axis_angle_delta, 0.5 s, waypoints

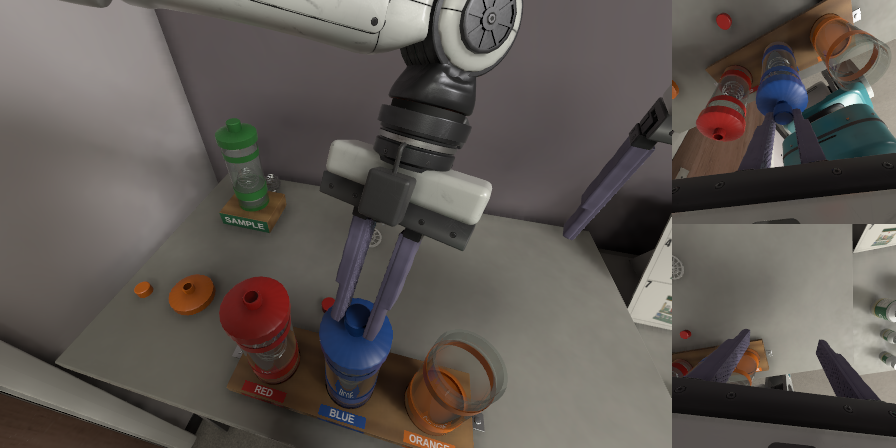R 368 -309 277, 1 0 -100, -50 -86 -1, 100. L 293 -11 236, -37 21 -91, -50 -87 0, 27. Base. Head 3 45. Camera 151 4 513, 70 4 -71, 5 -100 0

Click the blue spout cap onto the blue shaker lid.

right position: 0.0 0.1 0.0
left position: 0.0 0.0 -2.1; rotation: 0.16 0.31 -0.94 0.9; gripper: 1.5
base: 0.0 0.0 0.0
